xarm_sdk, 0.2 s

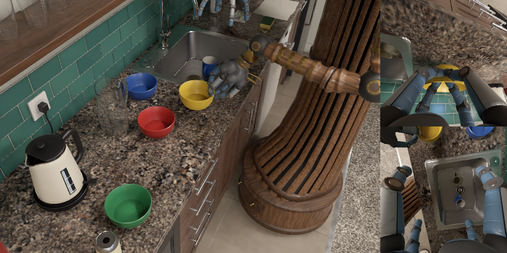R 419 -248 295, 20 15 -97, -13 -98 -17, 195, tips 0 -110 179, 109 0 179, 0 109 179, -109 0 179. L 559 28 98, 50 -23 -84, -25 89 -38, 14, tips 0 11 177, 12 0 178, -2 -23 176, -17 -2 177. Camera 1047 1095 1012, -24 -68 -69, -94 33 1
right.set_servo_cartesian([418.8, -248.2, 295.1, -169.9, -9.9, -9.5])
right.set_gripper_position(850)
right.move_thumb(0.0, -109.6, 178.9)
right.move_index(109.4, 0.0, 179.0)
right.move_middle(0.0, 109.4, 179.0)
right.move_ring(-109.4, 0.0, 179.0)
left.set_servo_cartesian([559.4, 28.1, 97.9, -155.4, 22.7, -154.5])
left.set_gripper_position(63)
left.move_thumb(0.0, 11.3, 177.2)
left.move_index(11.9, -0.2, 178.1)
left.move_middle(-1.8, -22.7, 176.3)
left.move_ring(-17.1, -2.0, 177.0)

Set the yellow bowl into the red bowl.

right.set_servo_cartesian([419.4, -248.1, 294.9, -169.9, -9.9, -9.5])
left.set_servo_cartesian([602.6, 38.3, 123.1, -155.5, 22.7, -152.1])
left.set_gripper_position(0)
left.move_thumb(0.0, 2.3, 172.3)
left.move_index(-5.1, -0.2, 168.1)
left.move_middle(2.2, -13.7, 172.3)
left.move_ring(-4.1, 3.0, 170.0)
